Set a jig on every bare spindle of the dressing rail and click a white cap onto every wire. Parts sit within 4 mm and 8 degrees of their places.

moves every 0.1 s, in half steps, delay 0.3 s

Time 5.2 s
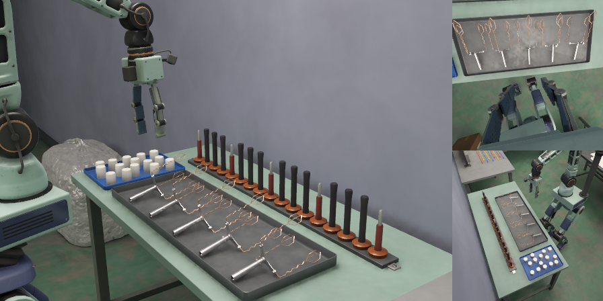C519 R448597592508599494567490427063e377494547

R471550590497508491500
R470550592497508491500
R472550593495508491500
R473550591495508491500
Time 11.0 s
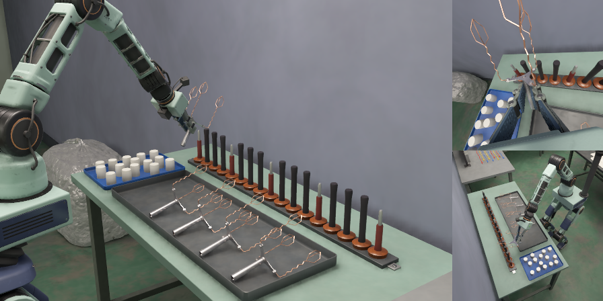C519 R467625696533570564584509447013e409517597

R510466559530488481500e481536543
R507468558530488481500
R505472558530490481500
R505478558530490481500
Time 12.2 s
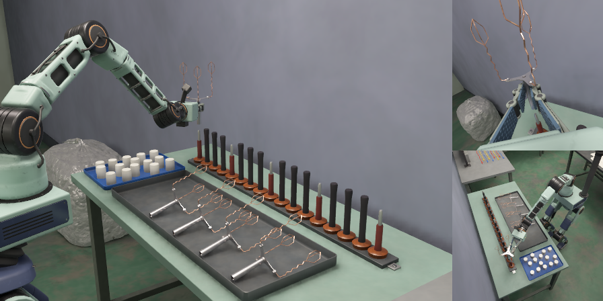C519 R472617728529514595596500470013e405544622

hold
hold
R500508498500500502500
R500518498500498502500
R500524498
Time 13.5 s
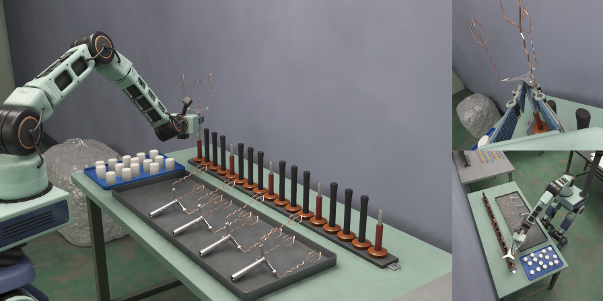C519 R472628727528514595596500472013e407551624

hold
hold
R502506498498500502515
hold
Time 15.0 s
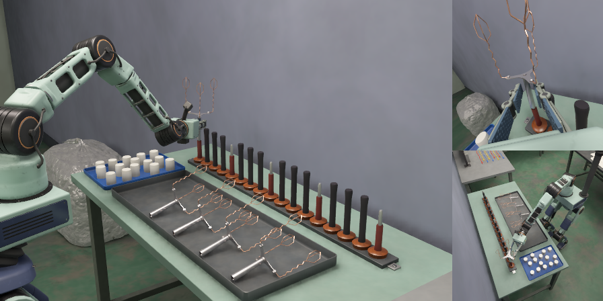C519 R471631726528515595596501472028e407553625

R485490398490504509500
R489492395486506512500
R495498394481506517500
R502500393479506519500e496434451
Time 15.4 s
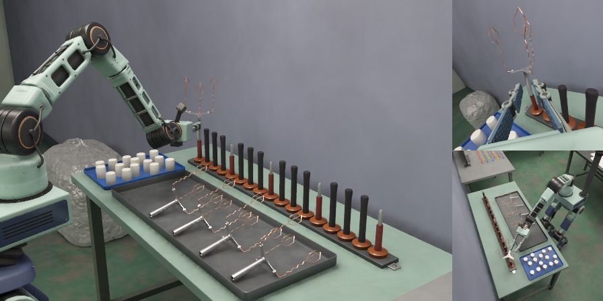C519 R467629709529517594596502470028e405543621

R504500391476508520500e495434446
R505502395476510522500e498436439
R509504396474510524500e501440433
R512504394471510526500e499444431
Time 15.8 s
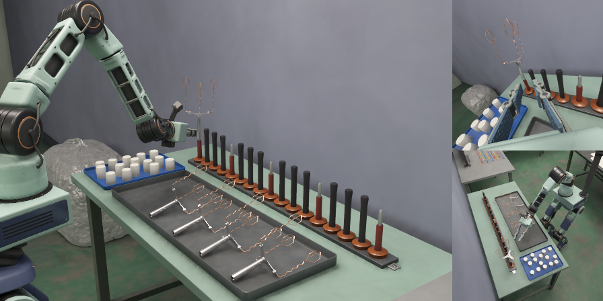C519 R466628685531532590593509465028e404528611

R512504394473510526500
R512506392472510524500
R514506395472510524500
R514506395472510524500
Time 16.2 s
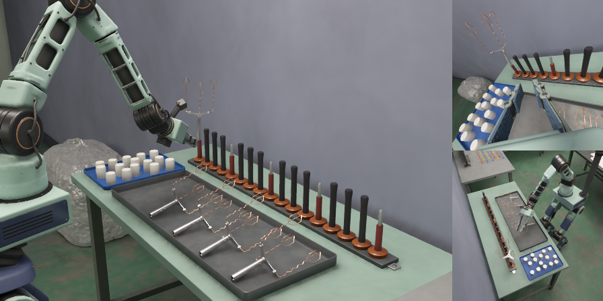C519 R467629662529553579588518456028e404515598

R516506395472510524500
R516506393472510524500e499484467
R516506391472512524500e499492484
R516508391472512524500e505500495
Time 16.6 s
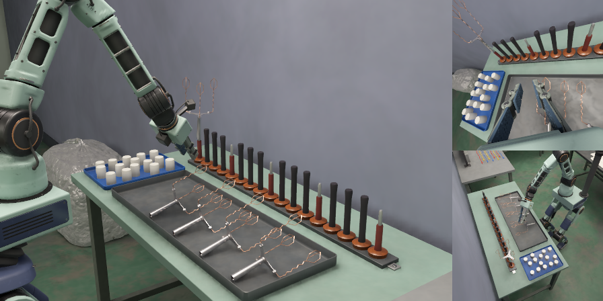C519 R469630639523572565580523445028e404507583

R518510390472512524500e511508506
R518514392472510524500
R517520395472510524500
R516534405474510524500
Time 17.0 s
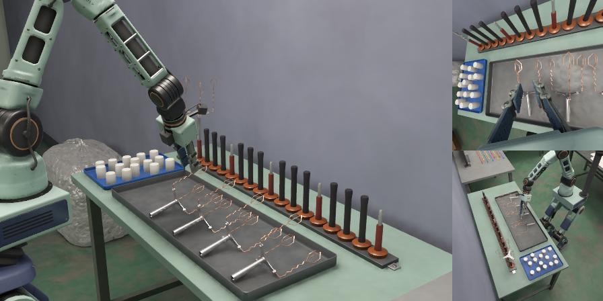C519 R471631616513587548571525434028e405504578

R511546421476508520500
R506544454486506512500
R502532486493502503500
R502516500
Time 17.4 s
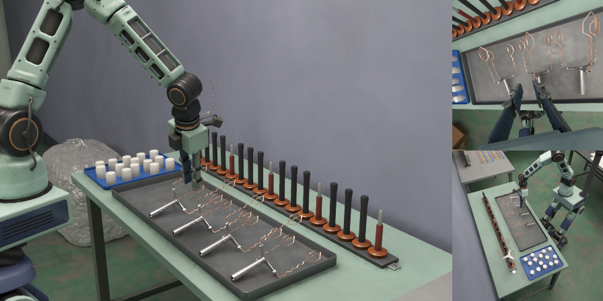C519 R474636593499596529561524424028e411510583

R500506502
hold
hold
hold
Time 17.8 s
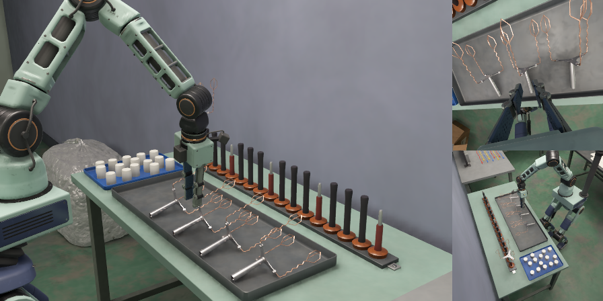C519 R475643588494597523558522422028e417515587

R503518507
R506538511498500502500
R504554515
R498560514
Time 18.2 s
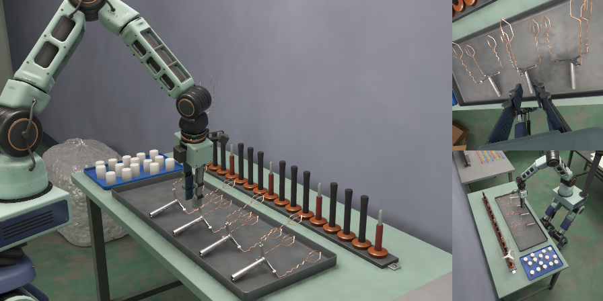C519 R475644588495597523558522422028e417515587

R496558512
R496550510
R497536508
R499522506
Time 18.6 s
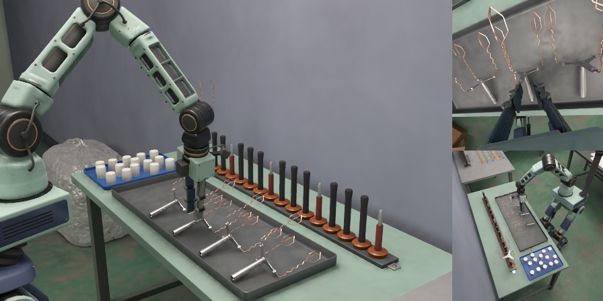C519 R475656591494597522558521421028e422522592

R499510504
hold
hold
R500500500500498500472
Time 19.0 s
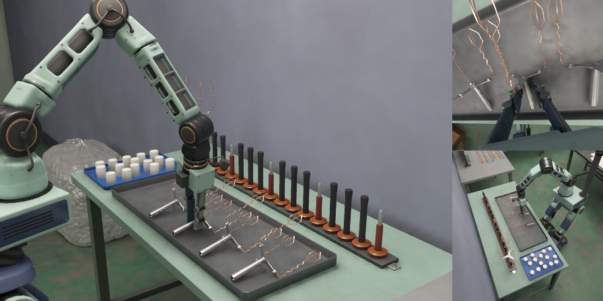C519 R475663593494597522558521421028e426526594

hold
hold
hold
hold
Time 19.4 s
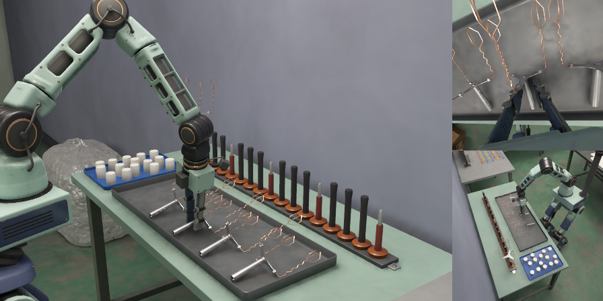C519 R475663593494597522559521422027e426527594

hold
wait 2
R500484500
R502466500
R506438503500502498500
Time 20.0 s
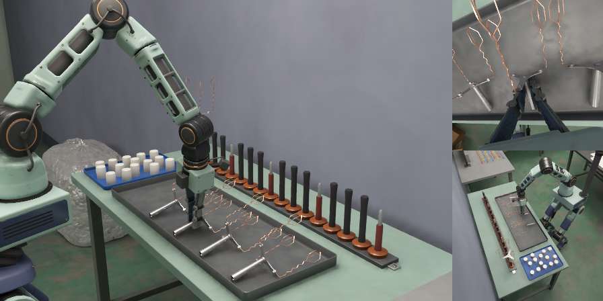C519 R475663593494597522559521422013e427527594

R513416508503506494500e453448476
R531414521506514489500e452450474
R549428533507520481500
R560450540510522477500
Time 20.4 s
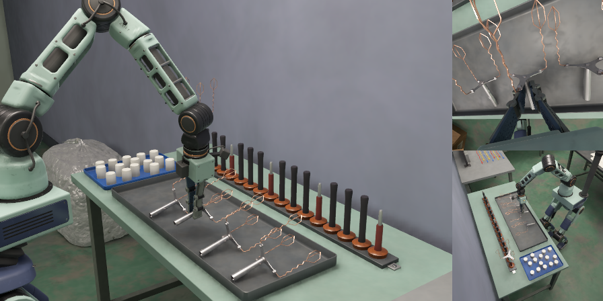C519 R476653593496597522558521421013e422522593

R562470541510524475500
R566486543511526473500
R564492543511526473500
R562494543511526473500
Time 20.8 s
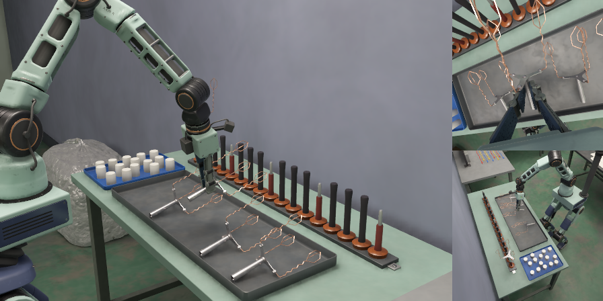C519 R486639600513595528548518414013e413514589

R560492540509524473500
R556488540507524471500
R552486541507524471500
R544484538503522472500
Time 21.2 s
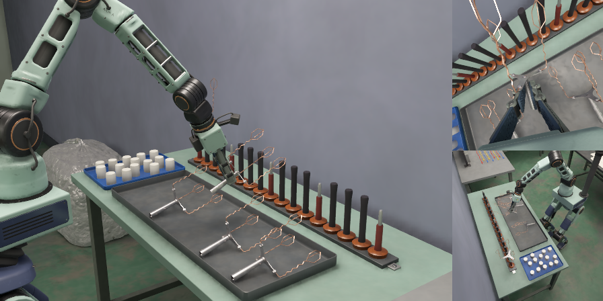C519 R500637610537588529534517407013e412514590

R541482535501522472500
R541474535499524467500
R539468535498522465500
R533464536495520467500
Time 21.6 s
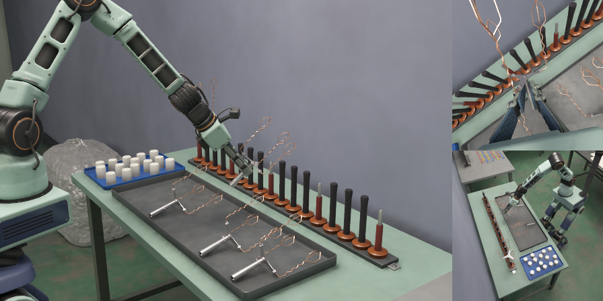C519 R511634618559577524521514403013e410516594

R531462534495520467500
R527460535493520466500
R523458532493520466500
R519458532491520466500
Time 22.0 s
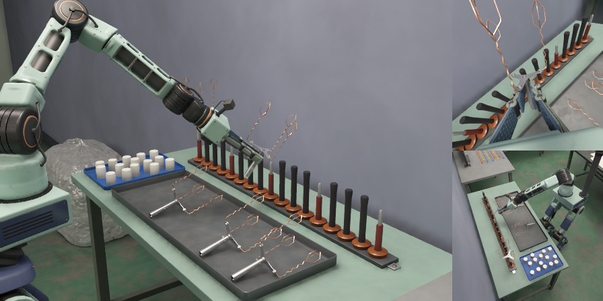C519 R519627625578562511507509401013e395530616

R519462532491520466500
R519466532491520468500
R519470530491520468500
R517482529491518468500e499604516
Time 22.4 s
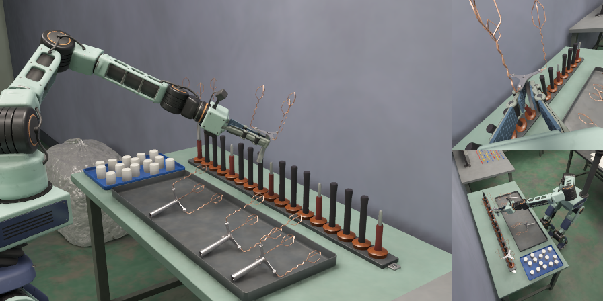C519 R524618633591542495493503400013e381552630

R516500525492516472500e512600510
R510516514495510483500e507576505
R503526507499502494500e506542501
R500516500
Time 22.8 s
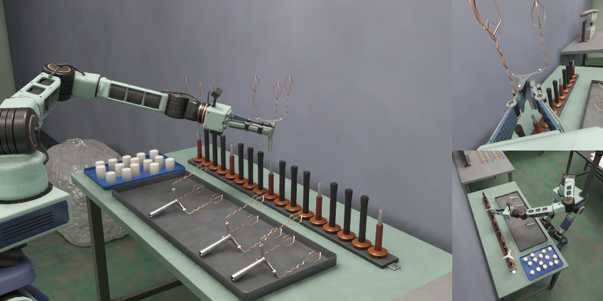C519 R528613639596519479479500402013e377574636

R500504500500500500500
hold
hold
hold
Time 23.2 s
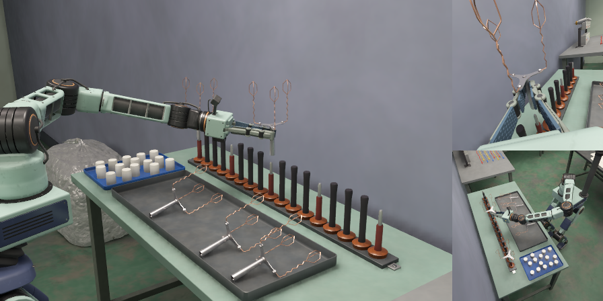C519 R529616641596514476476500403013e378586636

R498508502500500502500
R495516505499498504500
R497522506
R500526502
R500530500
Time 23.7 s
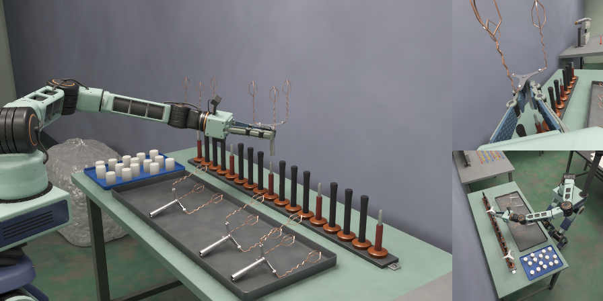C519 R528617641596514476476500403013e379585636

R500530500
R500532500502500500500
R500532500
R500528500
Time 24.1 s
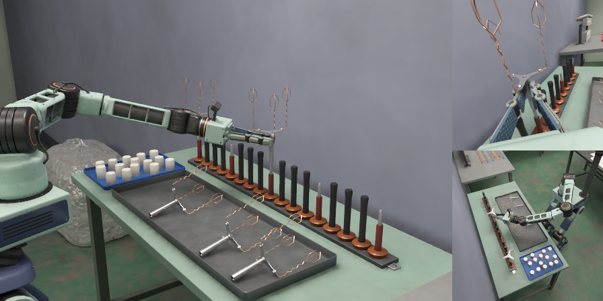C519 R528623642596516477476499403013e379589636

R500520500
R500510500
hold
hold
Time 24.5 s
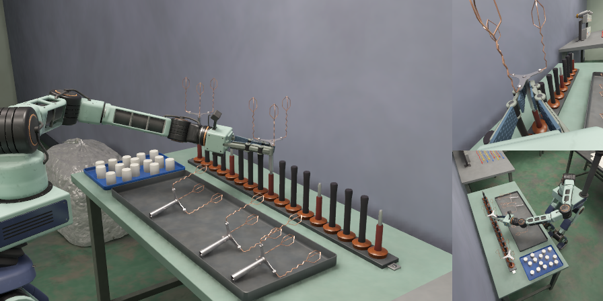C519 R528630642596516477476500403013e379594636

R500502500500500500515
hold
hold
hold
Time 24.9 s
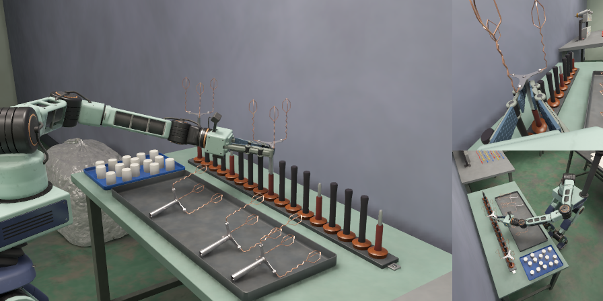C519 R528631642596516477476500403013e380594636

hold
hold
hold
hold
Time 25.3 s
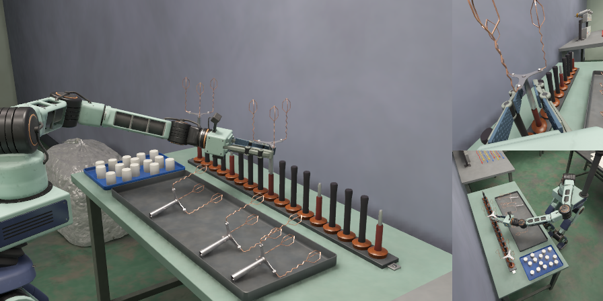C519 R528631642596516477476500403028e380595636

R485498504
R464494508
R435490513500500502500
R415488510499498504500
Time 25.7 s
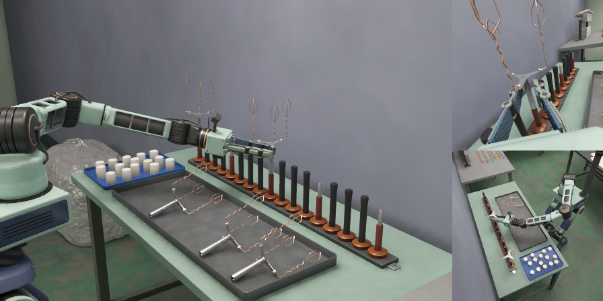C519 R528631642596516477476500403028e380595636

R413488487500492512500
R424494457500486522500
R446502434499482528500
R466508425499480530500
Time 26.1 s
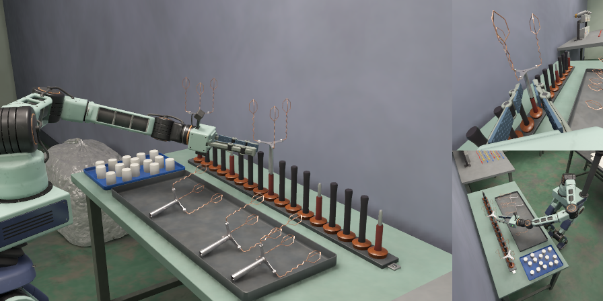C519 R512629644596518479479499402028e367591636

R483512420499480530500
R490512417499480532500
R496512416501480533500e563396486
R500512417501480533500e582402481
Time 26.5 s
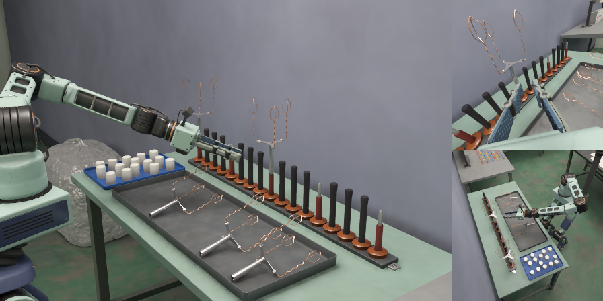C519 R502629630592538493494496400028e355573633

R502512415501480533500
R505510412501480533500
R507510410501480531500
R509508410501480531500e622424435
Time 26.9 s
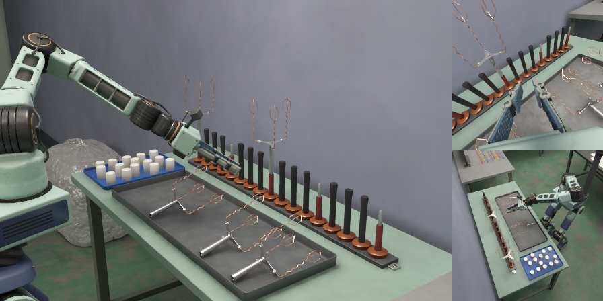C519 R501632611581558507511497401028e367553630

R513506409499480532500e622440427
R516504407499480532500e616456424
R516504403501480531500e613478428
R518504402501480531500e611500431
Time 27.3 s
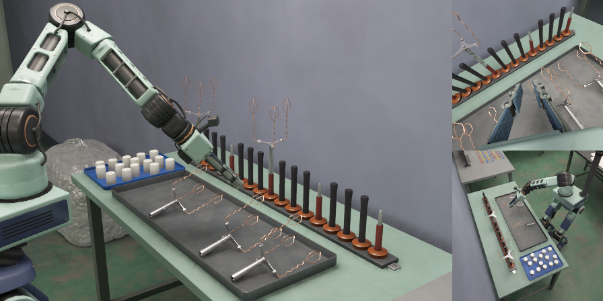C519 R502634591563575519526502404028e393534619

R521504400499478532500e609516433
R521502396499478532500e609530431
R524502394499480530500
R524504394499480530500
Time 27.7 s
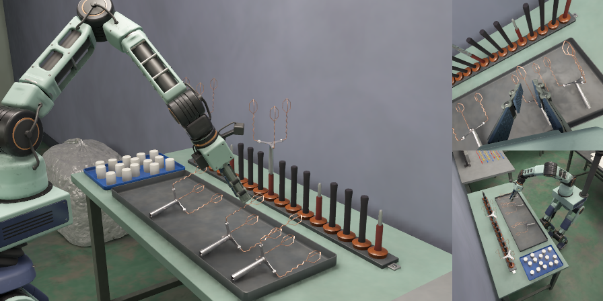C519 R506635570541587528540510409028e418528603

R523508398501480531500
R523512398501480529500
R522524406502480527500
R519534424500482524500
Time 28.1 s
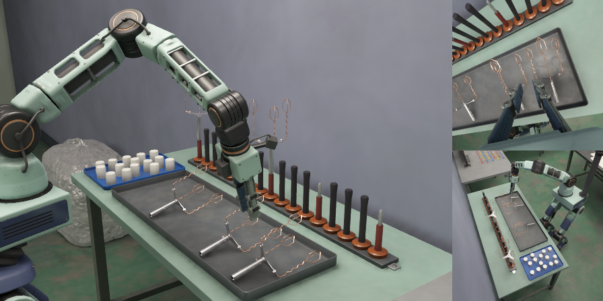C519 R511635547514594531551521416028e441536586

R509536457500490514500
R502530490499496504500
R499514504
hold
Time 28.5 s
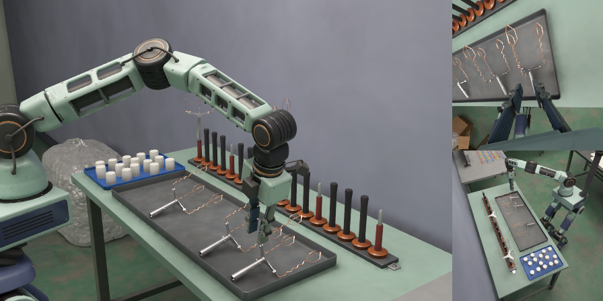C519 R515641528489594532556533424028e458551564

R502500502
hold
hold
hold
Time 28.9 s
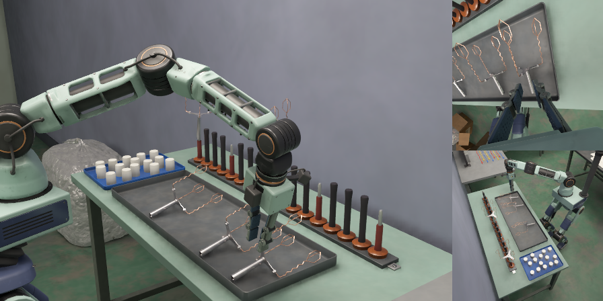C519 R515644528488594532557533425028e460554562

R499516506502504500500
R498536512504508501500
R495554517
R494562521502502498500
R492558523
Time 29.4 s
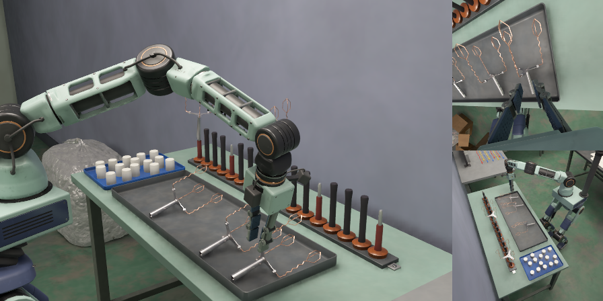C519 R515645529489594533556533424028e460555563

R495546517
R496534512
R496524510
hold
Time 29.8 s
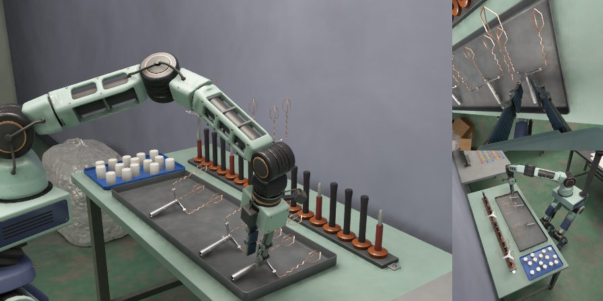C519 R514658533490593535554535423028e461560565

hold
hold
R500500500500500500472
hold
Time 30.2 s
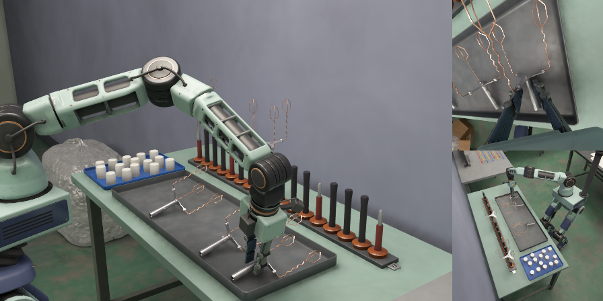C519 R513663535490593535554534423028e461562566

hold
hold
hold
hold
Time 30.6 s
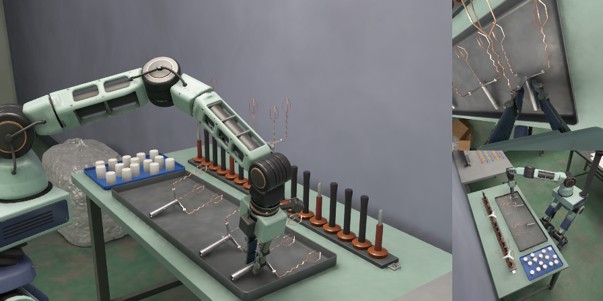C519 R513663535490593535554534423017e461562566

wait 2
R500484500
R502464500e492486511
R506434501498502498500
R513412504499504494500
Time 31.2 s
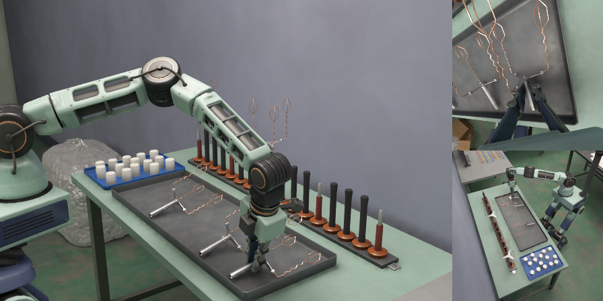C519 R513663535490593535554534423013e461562566

R525408506501510484500
R541416509502516474500
R549434512501518470500
R549450512501520468500
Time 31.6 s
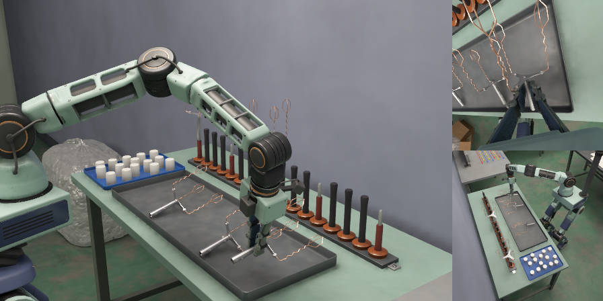C519 R514650536493594534554532422013e459555568

R551464513501520468500
R551470513501520468500
R551476513499520467500
R551478513499520467500
